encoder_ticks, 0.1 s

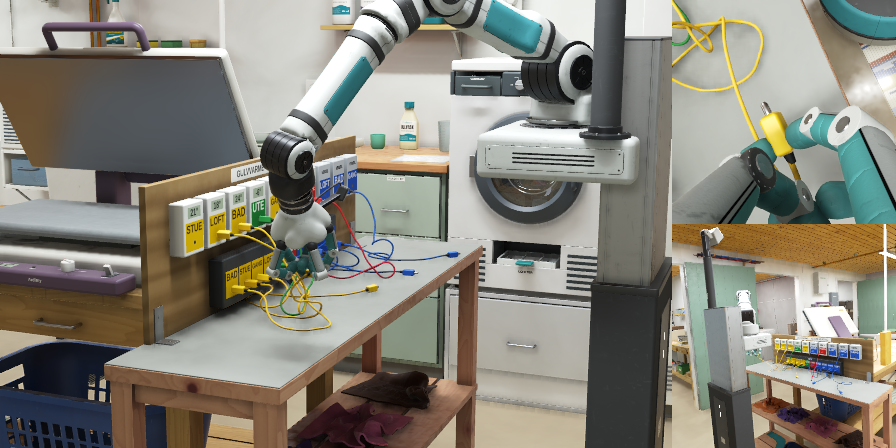R joints -57 58 79 -20 67 -29, 411 409 140, 6 -48 -88, -12 87 -48, 39, tips 0 28 101, 12 -1 143, 16 22 108, -16 22 108, -12 -3 143. Torso joints 831. Base. Camera -346 2102 562, 38 -91 -18, -92 -38 0
1394,2712,2947,1826,2805,1720,39,0,28,101,12,-1,143,16,22,108,-16,22,108,-12,-3,143,831,0,0,2048

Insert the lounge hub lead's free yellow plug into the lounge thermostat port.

1393,2690,2966,1771,2785,1643,39,0,28,100,-4,0,133,16,22,108,-16,22,108,4,-2,132,831,0,0,2048
